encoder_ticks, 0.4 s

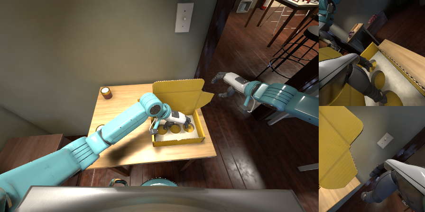R joints 51 71 -65 113 28 -21 46, 536 -267 955, 41 20 -89, 80 39 46, 53, tips 15 13 124, 21 81 125, 4 81 126. L joints 36 7 -53 94 43 -70 -29, 398 -74 827, 6 -1 -100, -11 99 -2, 91, tips 15 6 124, 21 -99 125, 4 -100 125. Torso joints 325. Base. Camera 135 1 1370, 58 1 -81, 1 -100 0
2628,2852,1313,3333,2369,1813,2577,53,15,13,124,21,81,125,4,81,126,2457,2126,1448,3114,2542,1247,1713,91,15,6,124,21,-99,125,4,-100,125,325,0,0,2048

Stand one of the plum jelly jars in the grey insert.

2628,2852,1313,3333,2368,1812,2577,54,15,12,124,21,82,125,4,80,125,2473,2234,1499,3298,2615,1138,1791,79,15,0,125,21,-93,125,4,-95,125,325,0,0,2048
